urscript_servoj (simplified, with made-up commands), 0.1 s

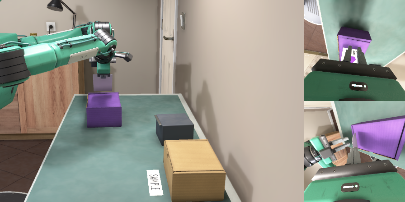R joints 105 36 -94 97 135 -61 -139, 559 -9 195, -16 68 -71, 15 -69 -70, 0. L joints 101 38 -85 109 103 -84 -5, 537 88 150, 6 -24 -97, 98 22 1, 18. Torso joints 469. Base. Camera 860 -1405 518, -7 95 -29, 100 8 2
right: servoj([1.8397, 0.6219, -1.6364, 1.6955, 2.3614, -1.0713, -2.4222])
right: rq_move(255)
left: servoj([1.7706, 0.6605, -1.4808, 1.9027, 1.7993, -1.4689, -0.0855])
left: rq_move(213)
set_torso([0.469])
set_base([0.000, 0.000, 0.0000])

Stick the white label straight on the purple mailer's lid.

right: servoj([1.8263, 0.6280, -1.6535, 1.7072, 2.3519, -1.0480, -2.4324])
set_base([0.000, 0.000, -0.0003])
